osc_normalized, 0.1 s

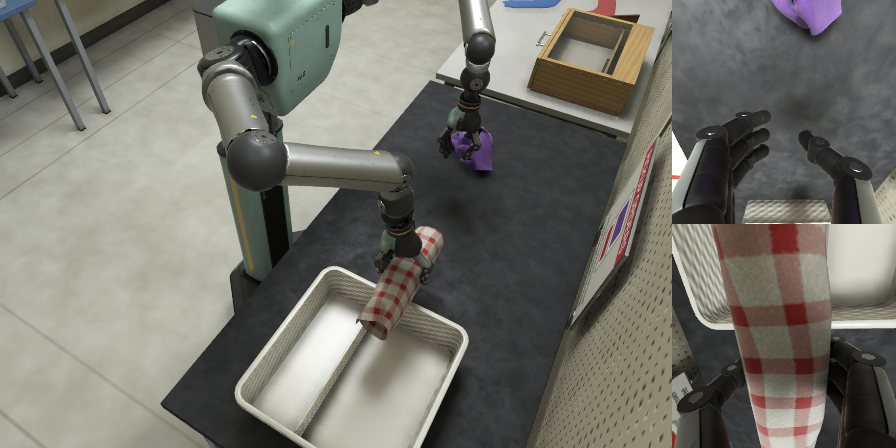R 551 -257 178, 21 0 -98, -98 0 -21, 65, tips 0 -46 145, 23 37 147, 0 36 147, -23 36 147. L 492 217 172, 4 -12 -99, 100 -1 4, 32, tips 0 26 145, 23 -24 146, 0 -24 147, -23 -24 146. Base. Camera 757 -920 1147, -33 56 -76, 86 52 0

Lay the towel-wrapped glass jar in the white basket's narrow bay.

[-0.064, -0.132, 0.001, 0.003, -0.002, 0.007, 0.21, 0.000, 0.000, 0.000, 0.000, 0.000, 0.000, 0.000, 0.000, 0.000, 0.000, 0.000, 0.000, 0.000, 0.000, 0.000, 0.000, 0.000, 0.000, 0.49, 0.000, 0.000, 0.000, 0.000, 0.000, 0.000, 0.000, 0.000, 0.000, 0.000, 0.000, 0.000, 0.000, 0.000, 0.000]
